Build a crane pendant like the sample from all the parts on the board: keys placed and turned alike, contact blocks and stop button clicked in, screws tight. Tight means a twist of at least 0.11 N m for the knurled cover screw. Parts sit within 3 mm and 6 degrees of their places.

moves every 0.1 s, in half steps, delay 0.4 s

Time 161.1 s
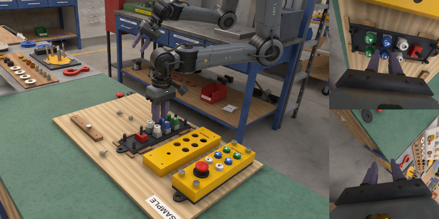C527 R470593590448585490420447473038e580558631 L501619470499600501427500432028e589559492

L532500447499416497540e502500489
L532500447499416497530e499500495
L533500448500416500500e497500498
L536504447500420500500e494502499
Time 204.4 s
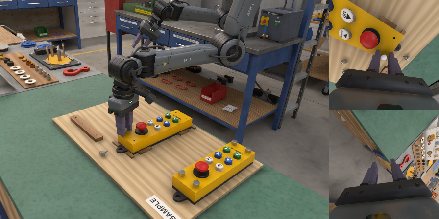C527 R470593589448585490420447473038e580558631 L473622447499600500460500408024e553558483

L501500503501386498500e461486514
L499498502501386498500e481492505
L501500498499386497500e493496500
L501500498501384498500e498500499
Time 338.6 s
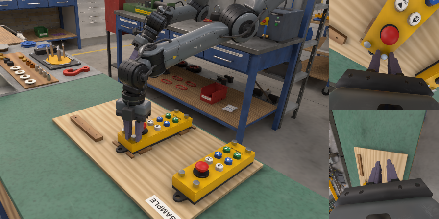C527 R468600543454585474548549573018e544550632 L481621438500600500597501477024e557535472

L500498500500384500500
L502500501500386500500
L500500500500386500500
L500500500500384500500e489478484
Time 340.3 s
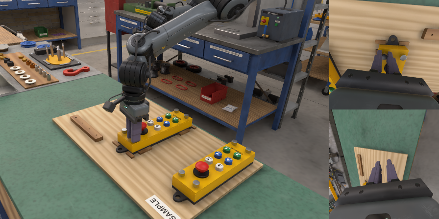C527 R468600543454585474548549573018e544550632 L481621438500600500444500583016e545520469

L498500499498616499500
L498500499498616499500
L499500497500616500500
L501500498500616500500
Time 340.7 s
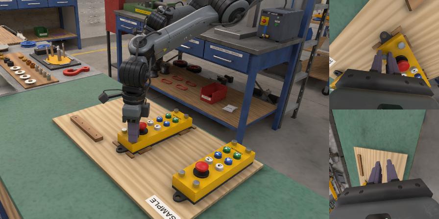C527 R468600543454585474548549573018e544550632 L481621438500600500521500598016e548524472

L499500497500616500500
L498500499500616500500
L498500499500614500500
L498500499500614500500
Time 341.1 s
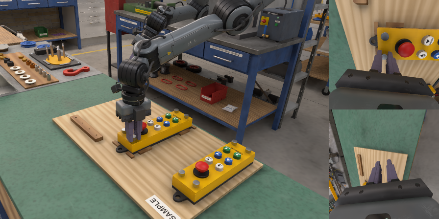C527 R468600543454585474548549573018e544550632 L481621438500600500590500544016e553531473

L501500498500616500500
L501500498500616500500
L498500499500614500500
L498500499500614500500
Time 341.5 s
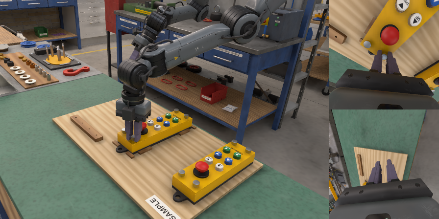C527 R468600543454585474548549573018e544550632 L481621438500600500591500458016e559537471

L498500499500616500500
L498500499500616500500
L498500499500616500500
L498500499500614500500
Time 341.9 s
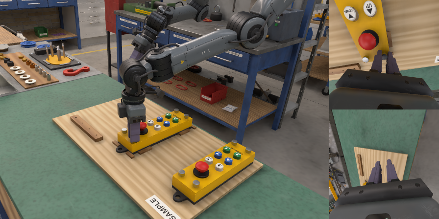C527 R468600543454585474548549573018e544550632 L481621438500600500524500403016e563539466

L500500500500614500500
L500500500500616500500
L500500500500616500500
L500500500500614500500
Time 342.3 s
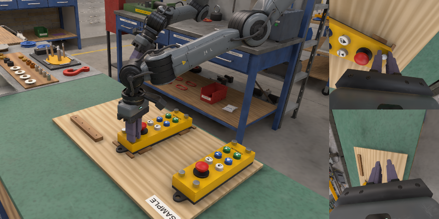C527 R468600543454585474548549573018e544550632 L481621438500600500438500421016e562536460

L500500500500614500500
L500500500500616500500
L500500500500616500500e482478503
L500500500500614500500e492490502
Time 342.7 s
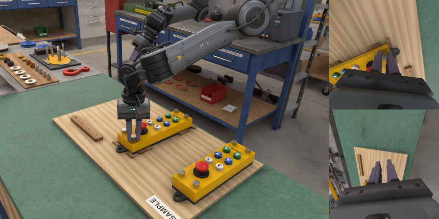C527 R468600543454585474548549573018e544550632 L481621438500600500400500499016e557528454

L500500500500606500500e495496501
L500500500498566499500
L500500500500522500500
L500500500500504500500
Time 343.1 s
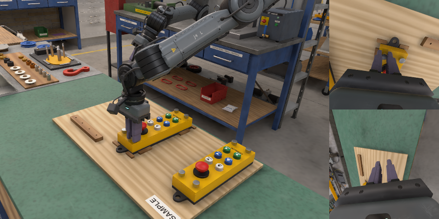C527 R468600543454585474548549573018e544550632 L481622438500600500437500578016e552522454

hold
L500500500500500500510
L500500500500500500508
hold
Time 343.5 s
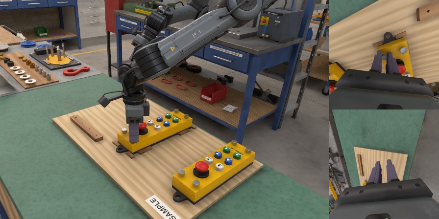C527 R468600543454585474548549573018e544550632 L481622438500600500483500599016e551521454

hold
hold
hold
L500500500500492500500
L500500500500450500500e511514497
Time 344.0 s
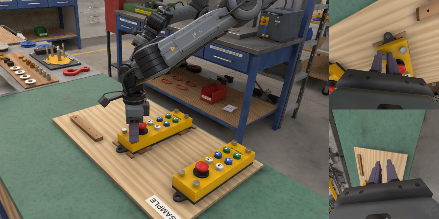C527 R468600543454585474548549573018e544550632 L481622438500600500484500599023e551521454

L501500498500406500500
L501500498500388500500
L498500499500384500500
L499502502500384500500e526538511
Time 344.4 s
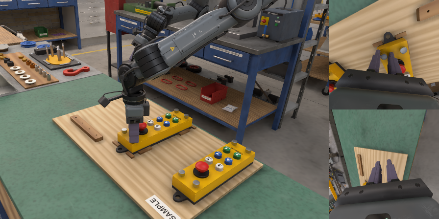C527 R468600543454585474548549573018e544550632 L481621438500600500476500597024e552522454

L501500503500384500500
L502500501500384500500
L498500499499384502500
L500502500500384500500
